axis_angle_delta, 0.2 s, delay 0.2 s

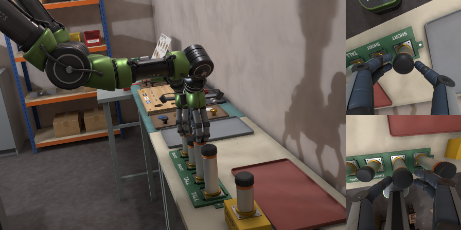R 626 -18 996, 1 -13 -99, 11 -98 13, 46, tips 0 -32 145, 12 31 146, -12 30 146. L 605 177 945, -1 -4 -100, 32 95 -4, 47, tips 0 32 145, 12 -31 147, -12 -31 147. Base. Camera 501 -1073 1439, 5 94 -33, 99 -9 -10

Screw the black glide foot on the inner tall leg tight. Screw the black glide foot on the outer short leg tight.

right position: 0.0 0.0 0.1; rotation: 0.01 0.02 1.00 63.1; gripper: 4.6; thumb: 0.0 0.1 0.0; index: 0.0 0.0 0.0; middle: 0.0 0.0 0.0
left position: 0.0 0.1 0.0; rotation: 0.01 0.01 1.00 63.4; gripper: 4.7; thumb: 0.0 0.0 0.0; index: 0.0 -0.1 0.0; middle: 0.0 -0.1 0.0
